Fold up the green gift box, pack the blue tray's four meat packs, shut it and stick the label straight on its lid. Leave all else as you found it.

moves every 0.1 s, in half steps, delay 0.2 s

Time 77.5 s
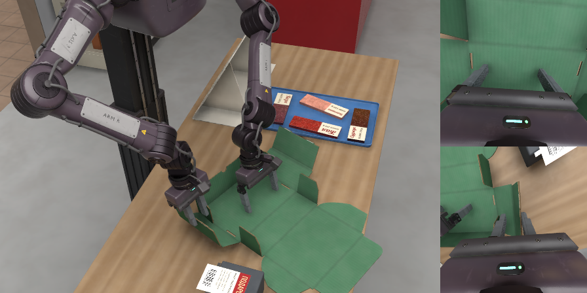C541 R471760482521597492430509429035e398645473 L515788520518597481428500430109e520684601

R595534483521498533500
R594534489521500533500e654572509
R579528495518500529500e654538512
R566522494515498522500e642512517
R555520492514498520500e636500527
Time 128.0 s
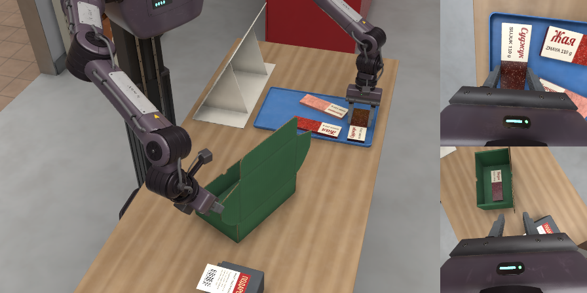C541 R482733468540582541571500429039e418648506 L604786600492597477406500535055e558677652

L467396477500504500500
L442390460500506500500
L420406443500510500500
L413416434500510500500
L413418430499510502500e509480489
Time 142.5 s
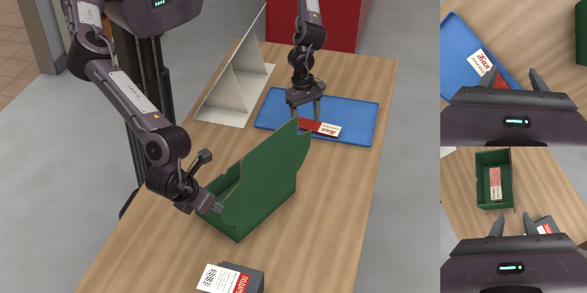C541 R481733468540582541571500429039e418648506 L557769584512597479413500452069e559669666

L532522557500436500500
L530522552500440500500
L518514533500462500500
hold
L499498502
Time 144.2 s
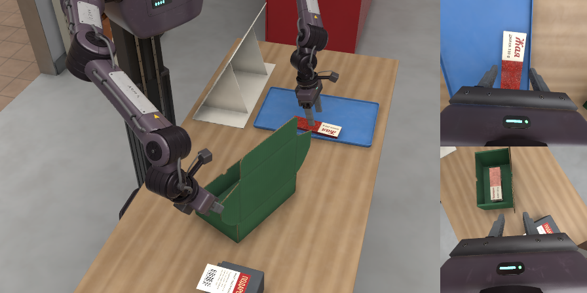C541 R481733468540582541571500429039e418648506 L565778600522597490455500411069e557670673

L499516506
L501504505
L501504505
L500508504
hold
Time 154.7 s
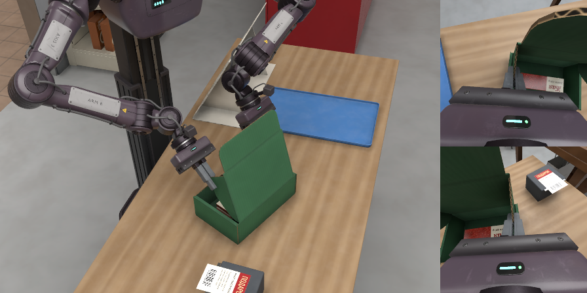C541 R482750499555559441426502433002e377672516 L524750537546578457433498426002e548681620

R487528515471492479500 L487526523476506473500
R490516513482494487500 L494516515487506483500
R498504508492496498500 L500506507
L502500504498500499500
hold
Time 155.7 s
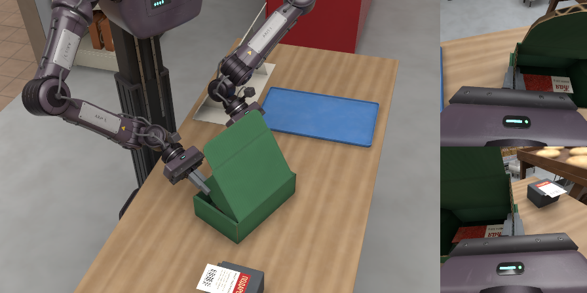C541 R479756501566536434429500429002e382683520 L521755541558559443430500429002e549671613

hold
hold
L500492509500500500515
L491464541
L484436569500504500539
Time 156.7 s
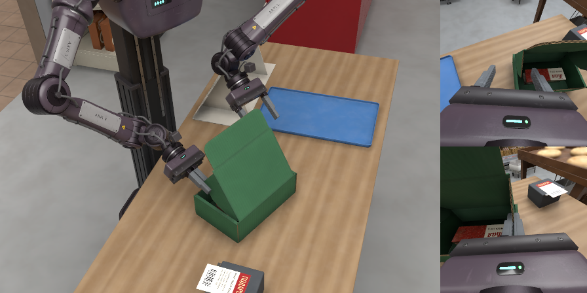C541 R479756502566536435430500429002e382683520 L521741552547561436418504443078e558660620

L516472488516548496500e502398524
L514472487517552498500e524446576
L517468487517556498500e526468591
L517466487518560497500e522480591
L515466486518562497500e515494578
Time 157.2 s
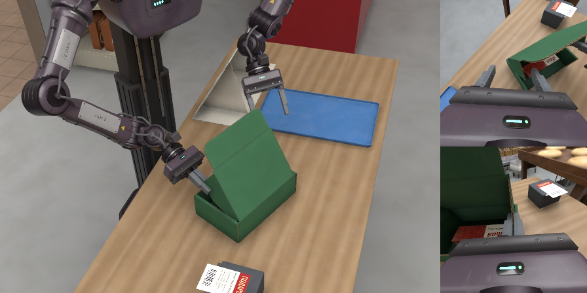C541 R479756502567536435430500428002e382683520 L525733548518571431402512487078e560628624

L513466485518562497500e509500556
L510466483521564496500e503504523
L505466480521564496500e499506490
L487472467518556497500e495504456
L454482444514540499500
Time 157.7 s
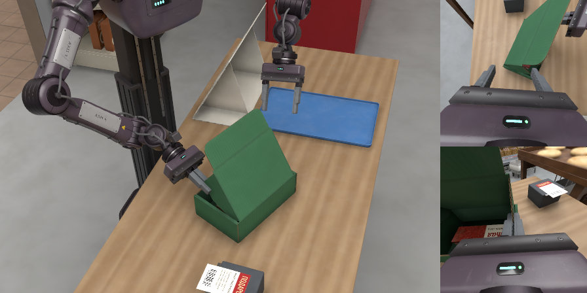C541 R479756502566536435430500429002e382683520 L529724543483582445413513547078e564626641

L426494423509526500500
L411502414
L421504429e460506408
L458502465e477502452
L490498494
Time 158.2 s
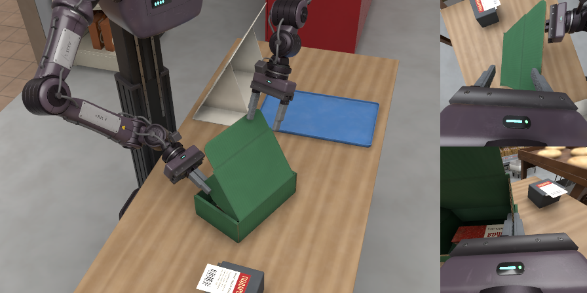C541 R479756502567536435430499428002e382683520 L513721525470586460430508571078e558627620

hold
hold
L501500503
L499502502
L494514510500502500500
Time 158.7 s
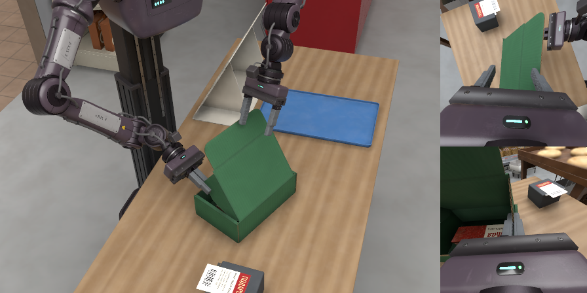C541 R479756502567536435430500429002e382683520 L510721522470586459429509570078e555627614

L486530520
L482542524
L482546524
L489550519
L495550513499500497496
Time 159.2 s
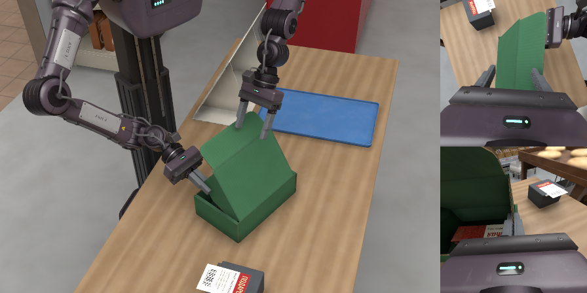C541 R479756502567535435430499428002e382683520 L506728525469586459430508571078e556630614

L500548507e495522485
L503544502501502498488
L507536500
L508528498501500498488
R499498502 L506524501507500504500
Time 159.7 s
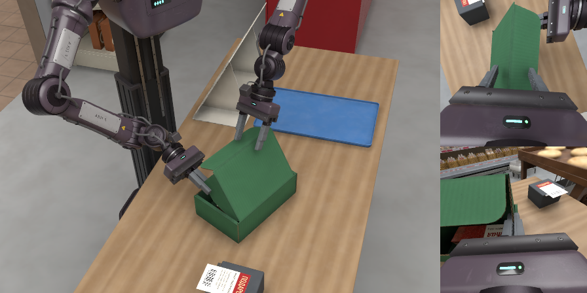C541 R479756502567536435430500428002e382683520 L505739527469586460430508571066e556636611

R500498504501500498512 L506518501512500511500
L504512500511500509500
L503512502
hold
L501508505500498500500
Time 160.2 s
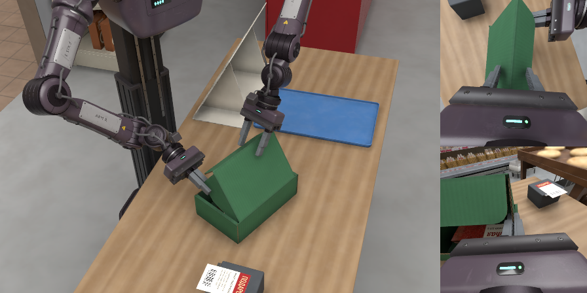C541 R479756501566536434430499429002e382683520 L506742526463586466430499571055e554640609

hold
hold
hold
R499500502500500500516
R492502507
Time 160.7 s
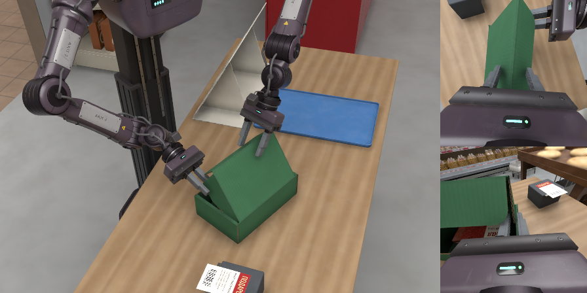C541 R479756502567536434430500429014e382683520 L506743526463586465430499571055e554640609

R479504516500502500500
R461494533
R445478552 L502504504501500498490
R436468560 L503506502499500495500
R433464561e440496528 L504506500492500491500
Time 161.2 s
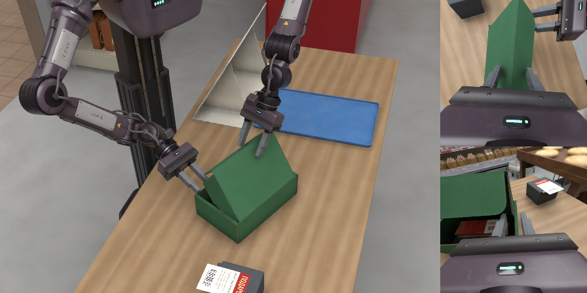C541 R473755507566536434429500429030e380683521 L506743526463586465430499571055e554640609

R434450531e423474525 L507508500488500489500
R437434497 L508506498487500486500
R460448486 L505504499492500491500
R487478495 L504504500498500496497
R500496500
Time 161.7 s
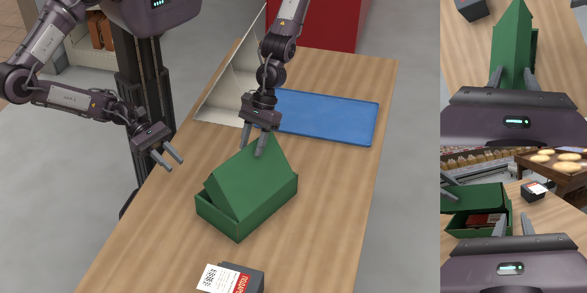C541 R455742514566536434429500429030e362676526 L507744525471586459430510571045e555640610

hold
L503502502
hold
L501498503500500500500
hold
hold
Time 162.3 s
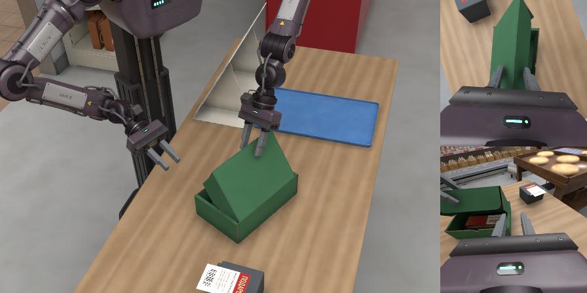C541 R454741514566536434429500429030e360673526 L507744525471586458431511571043e555640610

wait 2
R501498503 L501500503
R502498501 L503502502
L505502503498498499500
R502498501
hold
L505502503
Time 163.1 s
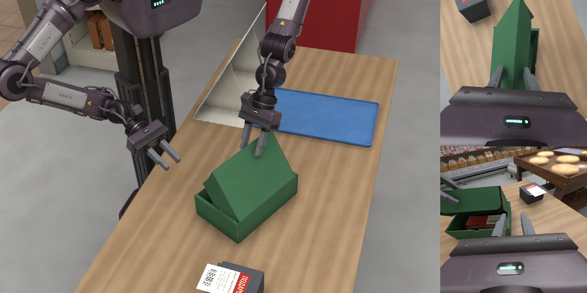C541 R454741513566536434429500429030e360673526 L507744525471586458430511571043e555640610

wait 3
R503500502
hold
R502498501
hold
hold
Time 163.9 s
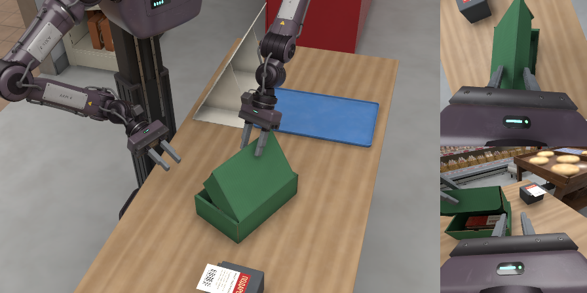C541 R455741513566536434429500429030e360673526 L507744525471586458430511571043e555640610

hold
L497520510486502485500e506524510
L487536518473504471500e506544513
L482546524466502467500e503554511
L482548524464500466500e501566514
L483552522464500466500e495586518
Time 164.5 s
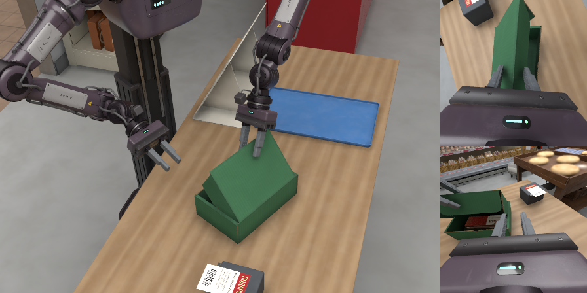C541 R455741513566536434429500429030e360673526 L505747527479584449433526570043e556645612

L487550518468500468500e487590515
L493544517474498473500e482576508
L495534513483498481511e482562508
L495520513503500502500e500540532
L492506514522500522522e515516543
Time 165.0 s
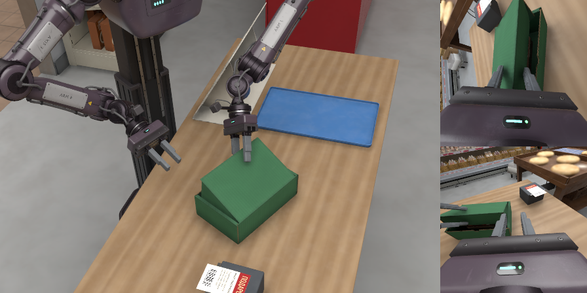C541 R455741513566536434429500429030e360673526 L501759531501566425446563556044e554665616

L491498516531500530500
L492496514531500530528
L491496511528500528500
L489500515526500524500
L490512513517500514500
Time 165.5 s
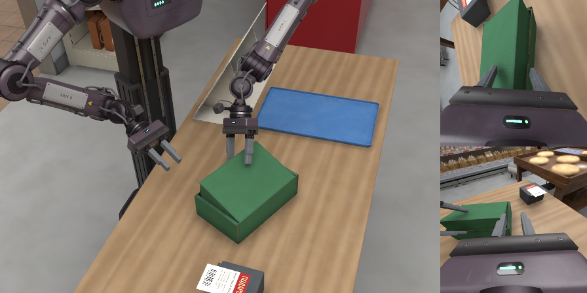C541 R455741513566536434429500429030e360673526 L499762534489578438438544565078e556669623

L491530511
L492536509
L496532507500500500500
L497526505e491510492
L498520503e493506492
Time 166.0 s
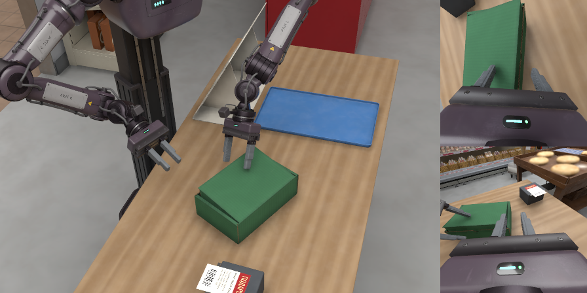C541 R455741513566536434429500429030e360673526 L497766536480583448434528570078e555671622

L498512503e496504495
L500500504500500500492e499500497
L501476503
L504452498
L504442498
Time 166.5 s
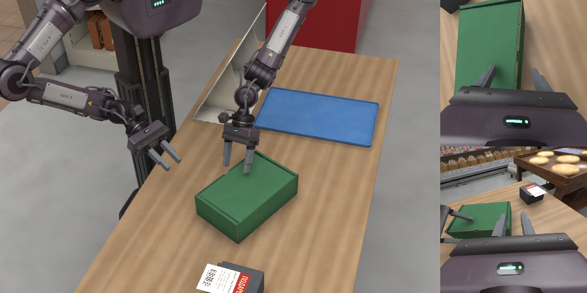C541 R455741513566536434429500429030e360673526 L496771537481583448434528570078e554672621

L503446499
L503466499
hold
hold
L501498503
